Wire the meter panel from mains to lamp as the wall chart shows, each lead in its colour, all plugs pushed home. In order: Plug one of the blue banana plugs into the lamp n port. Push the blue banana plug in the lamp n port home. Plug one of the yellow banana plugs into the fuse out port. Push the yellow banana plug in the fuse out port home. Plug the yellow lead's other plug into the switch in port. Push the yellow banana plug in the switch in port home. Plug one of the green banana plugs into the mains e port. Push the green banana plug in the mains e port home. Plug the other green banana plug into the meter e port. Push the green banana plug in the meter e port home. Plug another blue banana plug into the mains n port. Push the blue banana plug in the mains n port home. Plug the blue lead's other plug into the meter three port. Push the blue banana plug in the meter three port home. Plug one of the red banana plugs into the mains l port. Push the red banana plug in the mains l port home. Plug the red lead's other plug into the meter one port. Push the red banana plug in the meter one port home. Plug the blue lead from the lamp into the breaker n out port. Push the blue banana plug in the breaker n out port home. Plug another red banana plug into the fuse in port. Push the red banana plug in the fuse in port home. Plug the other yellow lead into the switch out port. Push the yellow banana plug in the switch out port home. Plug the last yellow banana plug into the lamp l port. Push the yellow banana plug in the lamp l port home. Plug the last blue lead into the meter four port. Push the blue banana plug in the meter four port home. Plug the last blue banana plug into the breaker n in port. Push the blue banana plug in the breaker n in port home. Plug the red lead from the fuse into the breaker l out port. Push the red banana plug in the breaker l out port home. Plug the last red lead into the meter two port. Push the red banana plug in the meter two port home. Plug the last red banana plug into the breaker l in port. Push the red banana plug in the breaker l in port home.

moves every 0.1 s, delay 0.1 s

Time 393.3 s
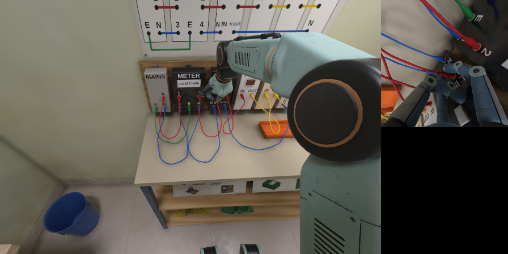C545 R528598392497591541495459591026t500528601i517502640m483502639e544524282

Rt500500501i500505504m501505504
Rt500500501i496503503m505503503
Rt500500501i497503503m504502503
Rt500500498m501502503
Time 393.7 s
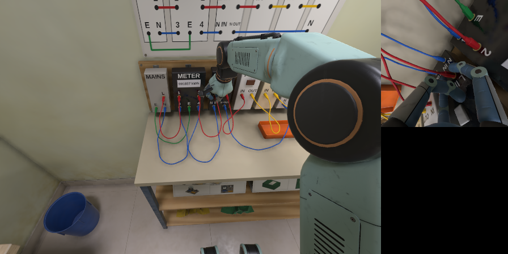C545 R528598392497591541495459591028t500528602i518508644m483507643e544524282

Ri499501502m500502503
hold
Ri499500500
R500499499t500490513i497499491m503499491
R500494492t500463529i508505486m492505486
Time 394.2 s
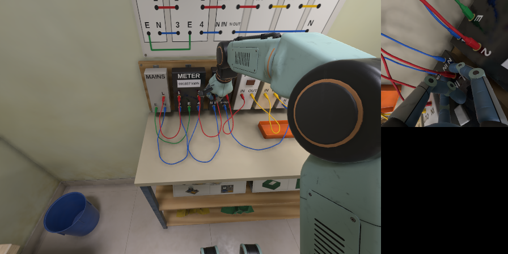C545 R528598392497591541495459591027t500528600i516509646m484509646e544524282

R502488484t500446533i520512498m480512498
R507485473499500500500t500449530i524514508m476514508
R513487464t500462519
R520494460498500500500t500478509
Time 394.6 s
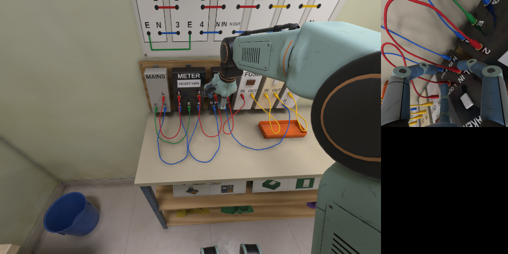C545 R530593382497591541495459591057t500471641i535520644m465520644e546520275

R528500459m498501501
R534504460498500500500
R538505462497500500500t500499500
R541505466
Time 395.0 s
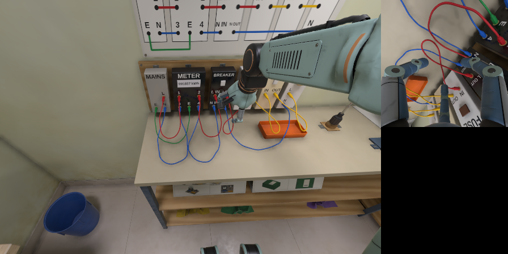C545 R545593363497592539494461592074t500456646i539523646m461523646e550510255

R542505469t500499500
R541505470498501499500
R540505470497501499500
R538505470497500500500
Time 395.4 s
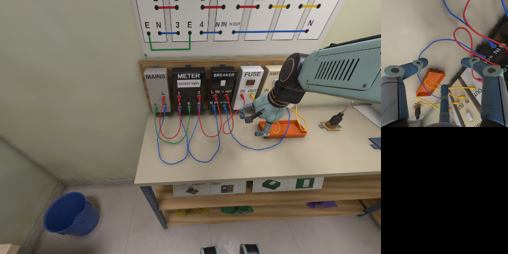C545 R561595350497593537495463593074t500455646i539523646m461523646e551508247

R535505471
R526503478498500499500
R517502485
R508501492
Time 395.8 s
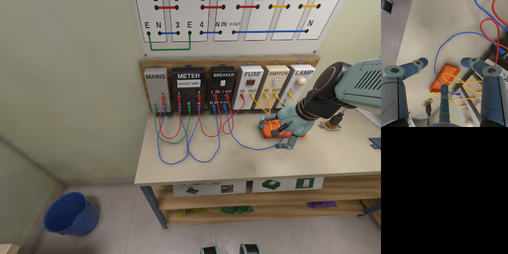C545 R574597339497594535494465594074t500455646i539523646m461523646e549507241

hold
hold
hold
hold
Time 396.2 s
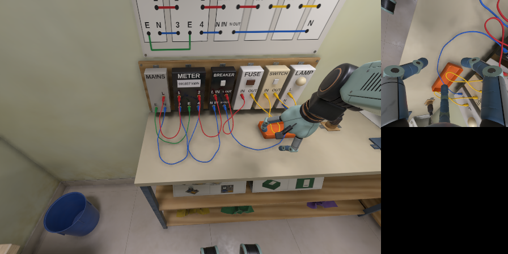C545 R576597338498594534494466594074t500455646i539523646m461523646e549507240

hold
hold
hold
hold
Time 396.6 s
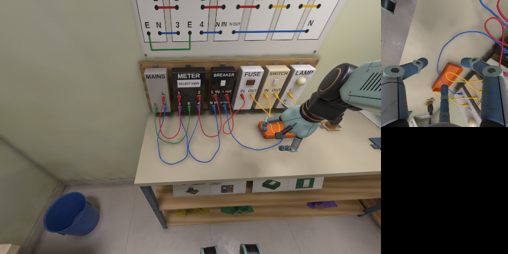C545 R576597338498594534494466594074t500455646i539523646m461523646e549507240

hold
hold
hold
hold
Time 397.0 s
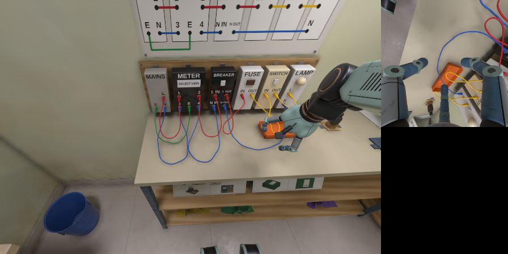C545 R576597338498594534494466594074t500455646i539523646m461523646e549507240

done
